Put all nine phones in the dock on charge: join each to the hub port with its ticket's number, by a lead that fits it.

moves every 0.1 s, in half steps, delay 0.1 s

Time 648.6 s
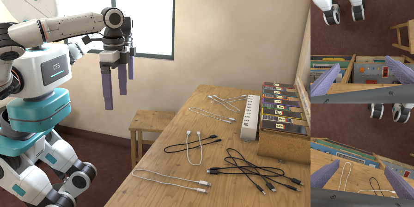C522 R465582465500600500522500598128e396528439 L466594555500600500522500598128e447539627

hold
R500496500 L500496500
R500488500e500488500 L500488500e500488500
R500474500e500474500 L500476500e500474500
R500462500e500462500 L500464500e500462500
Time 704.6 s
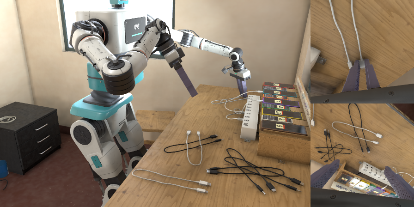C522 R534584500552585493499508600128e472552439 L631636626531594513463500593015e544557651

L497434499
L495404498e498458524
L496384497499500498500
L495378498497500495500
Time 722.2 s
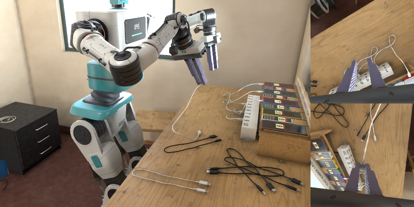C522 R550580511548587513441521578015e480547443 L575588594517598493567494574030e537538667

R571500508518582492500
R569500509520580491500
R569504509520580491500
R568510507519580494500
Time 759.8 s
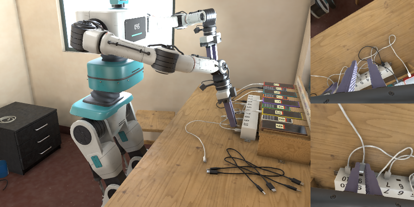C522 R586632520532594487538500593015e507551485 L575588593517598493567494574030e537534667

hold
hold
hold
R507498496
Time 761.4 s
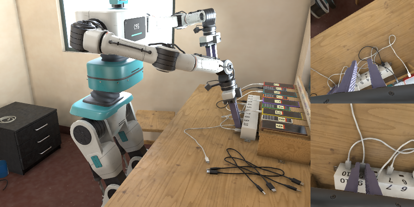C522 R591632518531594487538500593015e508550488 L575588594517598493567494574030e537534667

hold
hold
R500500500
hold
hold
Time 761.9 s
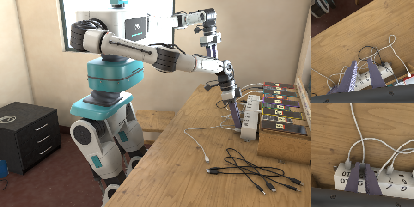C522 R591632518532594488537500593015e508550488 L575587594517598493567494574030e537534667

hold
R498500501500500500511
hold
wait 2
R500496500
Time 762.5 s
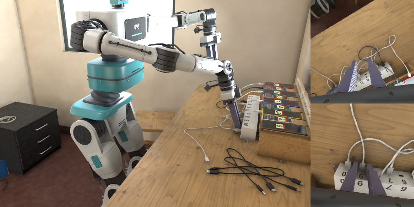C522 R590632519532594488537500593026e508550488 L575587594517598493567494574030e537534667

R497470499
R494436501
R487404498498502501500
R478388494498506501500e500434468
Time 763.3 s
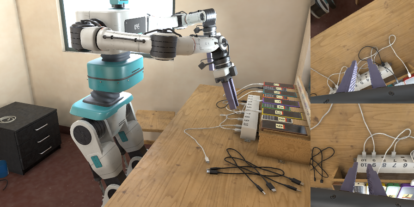C522 R577606505529593479561499579026e503536469 L575587593517598493567494574030e537534667

R423522396502560503500e460506433
R422524395500562504500e458504438
R422522395499560503500e455508440
R423522396499560503500e452510442
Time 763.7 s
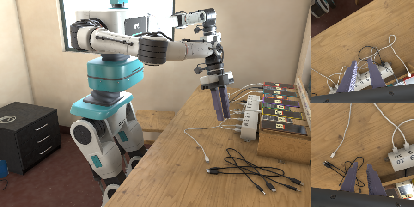C522 R561611483516594469589499545026e494538455 L575588594517598493567494574030e537534667

R424524398501558502500e449512446
R427532403501556502500e450514452
R447546431498540501500
R474558466498520501500
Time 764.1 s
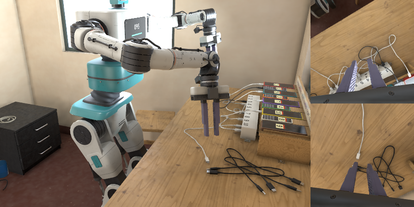C522 R546618463503594466600500507026e483541445 L575588593517598493567494574030e537534667

R491544489
R498518497500502500500
hold
hold
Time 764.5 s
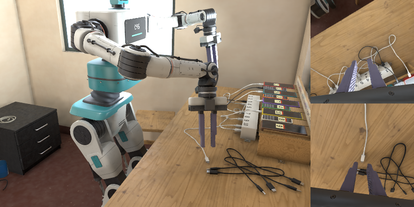C522 R545624462501594466600500504026e483544445 L575587594517598493567494574030e537534667

hold
hold
R501498502
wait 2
R502500499
hold
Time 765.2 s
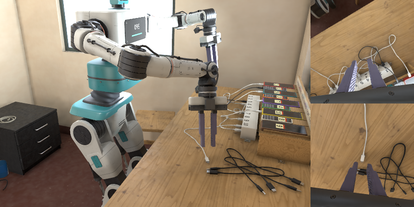C522 R545624462501594466600500504026e483544445 L575587594517598493567494574030e537534667

hold
R499532498500502500500
R498560497500504500500
R498562497500504500500
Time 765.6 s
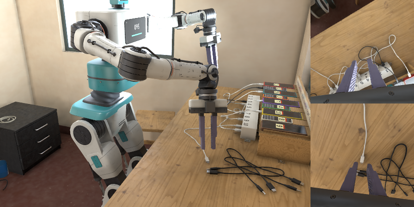C522 R545630461501594466600500502026e483547446 L575587594517598493567494574030e537534667

R499546498
R500524500
R500508500
hold
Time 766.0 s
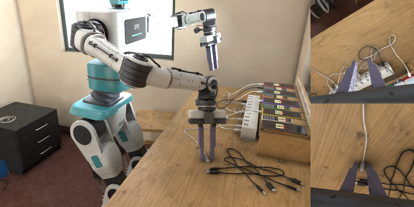C522 R545637461501594466600500501026e484551447 L575587594517598493567494574030e537534667

hold
R500500500500500500474
hold
hold
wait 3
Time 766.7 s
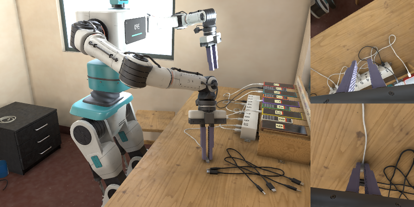C522 R545637461501594466600500501011e484551447 L575587594517598493567494574030e537534667

R500494500
R499468503e503480496
R500438504e500466491
R499410507e499456489
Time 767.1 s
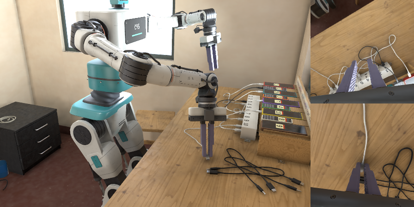C522 R545630462501594466600499501011e483547446 L575587593517598493567494574030e537534667

R503392510500498500500e499446489
R520390519499484498500
R537404530495468496500
R560438542495448496500
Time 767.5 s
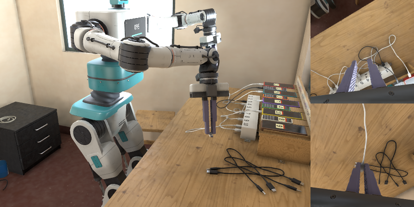C522 R549607466507593465599497514011e484536445 L575588594517598493567494574030e537534667

R581474551496430497500
R589496553497422499500e529490527
R590500555498422501500
R589500553498422501500
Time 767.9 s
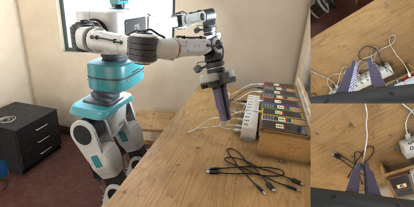C522 R568604477525593472577498564011e491534451 L575587594517598493567494574030e537534667

R589506548498426501500
R584518535499440503500
R575528522502456503500
R556536505502476503500
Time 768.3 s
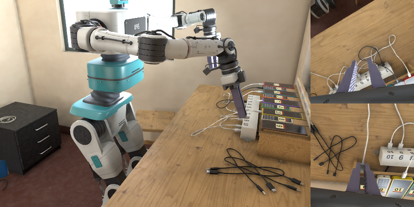C522 R585607485532594485541500591011e498537460 L575588594517598493567494574030e537534667

R539538492501492502500
R520524491
R507508496
hold
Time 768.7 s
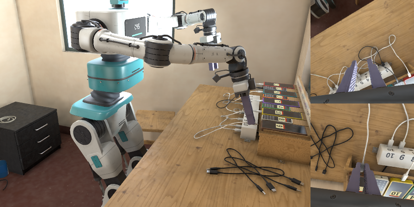C522 R591612484532594487537500593011e500540465 L575587593517598493567494574030e537534667

hold
hold
hold
R506500494
R513502490
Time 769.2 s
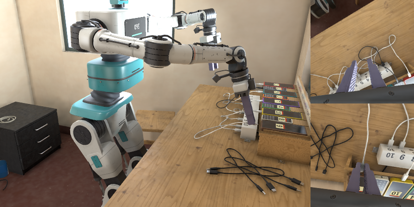C522 R591612484532594487538500593011e501540465 L575587594517598493567494574030e537534667

R517502493
R516500496
R515498494499500498500
R518498492500500496500
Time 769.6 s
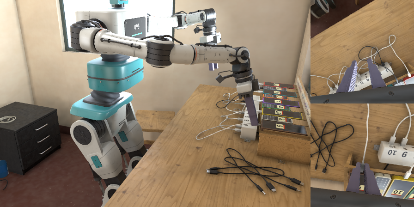C522 R594612483531594487538500593011e502541468 L575587594517598493567494574030e537534667

R524498489499500494500
R525498488498500492500
hold
hold
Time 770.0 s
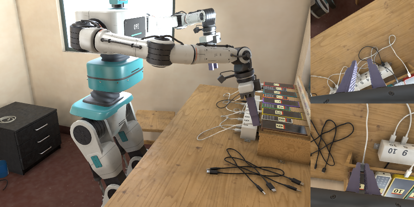C522 R595612482531594488537500593011e503541469 L575587594517598493567494574030e537534667

R510498494498500497500e498490497
R501498497
R499498498499500498500
hold
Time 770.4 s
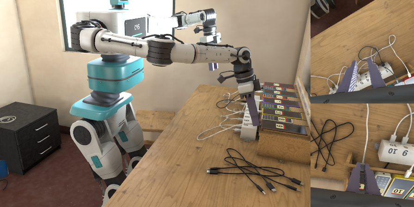C522 R595612482531594487537500593011e502540468 L575588594517598493567494574030e537534667

hold
R502500499
hold
R502498499499500498513
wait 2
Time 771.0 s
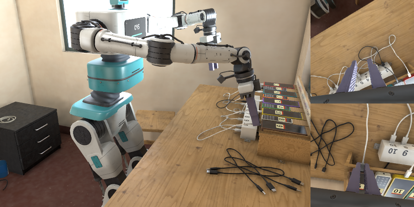C522 R595612482532594487537500593011e502540468 L575587594517598493567494574030e537534667

hold
hold
hold
R498496501
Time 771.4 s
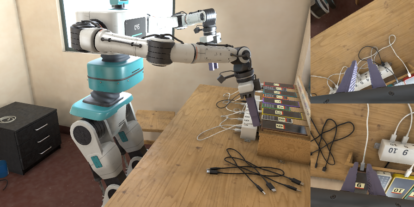C522 R595612482532594487537500593024e502540468 L575587593517598493567494574030e537534667

R490468503500500496500
R478442498498504492500
R451458470498520497500
R425492441503534505500
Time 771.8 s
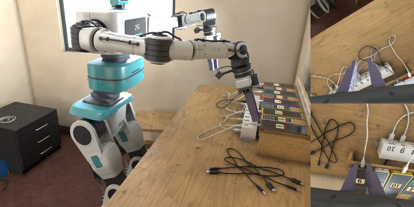C522 R591604481535592485540500592024e498535460 L575587594517598493567494574030e537534667

R413526423509542511500e455498440
R411546419511544515500
R416556421507542512500
R424562430505538509500
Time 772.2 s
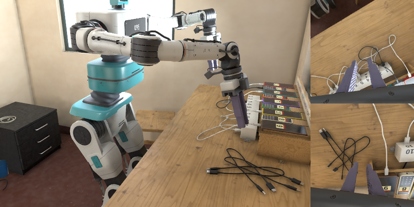C522 R573610465523596481566499575024e488537448 L575588594517598493567494574030e537534667

R448568453503526505500
R477564479502512503500
R493540492501504502500
hold
